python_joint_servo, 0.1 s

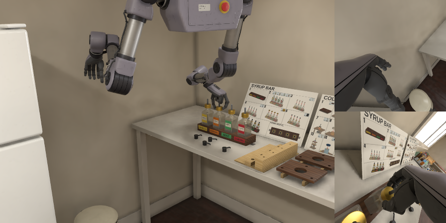R joints 9 -3 68 -28 -105 139, 356 -334 167, 0 0 -100, -74 -68 0, 39, tips 15 20 124, 23 75 125, 5 73 125, -12 42 56, -28 40 51. L joints -5 21 128 15 -84 13, 430 331 396, 0 0 -100, -100 0 0, 96, tips 15 12 123, 26 -105 124, 5 -106 125, -16 -106 122, -40 -102 103. Torso joints 732. Base. Camera -1183 706 703, 87 -40 -29, -43 -90 -4
right.servo_j([0.153, -0.056, 1.178, -0.480, -1.825, 2.419])
right.gripper.move(0.039)
right.move_thumb(0.015, 0.020, 0.124)
right.move_index(0.023, 0.075, 0.125)
right.move_middle(0.005, 0.073, 0.125)
right.move_ring(-0.012, 0.042, 0.056)
right.move_little(-0.028, 0.040, 0.051)
left.servo_j([-0.093, 0.358, 2.241, 0.263, -1.473, 0.220])
left.gripper.move(0.096)
left.move_thumb(0.015, 0.012, 0.123)
left.move_index(0.026, -0.105, 0.124)
left.move_middle(0.005, -0.106, 0.125)
left.move_ring(-0.016, -0.106, 0.122)
left.move_little(-0.040, -0.102, 0.103)
torso.move(0.732)
base.move(0.000, 0.000, 0.000)

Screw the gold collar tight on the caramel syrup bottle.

right.servo_j([0.055, -0.089, 1.267, -0.649, -1.660, 2.124])
right.gripper.move(0.045)
right.move_thumb(0.015, 0.017, 0.124)
right.move_index(0.023, 0.077, 0.125)
right.move_middle(0.005, 0.077, 0.125)
right.move_ring(-0.012, 0.039, 0.063)
right.move_little(-0.028, 0.039, 0.056)
left.servo_j([-0.094, 0.358, 2.241, 0.263, -1.472, 0.221])
